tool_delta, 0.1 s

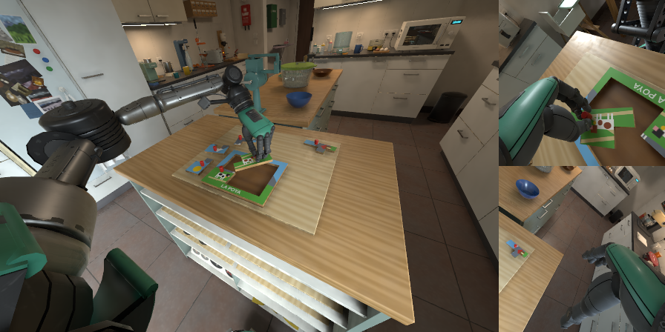R 314 -78 290, 0 100 0, 51 0 86, 96, tips 15 -12 123, 21 106 124, 4 106 125, -13 107 122, -28 104 102. L -2 294 417, 1 100 1, -66 0 75, 4, tips 15 -36 124, 24 -57 125, 7 -53 125, -10 -42 56, -22 -42 51. Base. Head 31 30. Camera 381, -6 62 78, 100 9 0

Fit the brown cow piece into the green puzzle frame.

R500500500 L535482501501501550496t501490497i498506498m500502499r500500500l501500501 B500500500
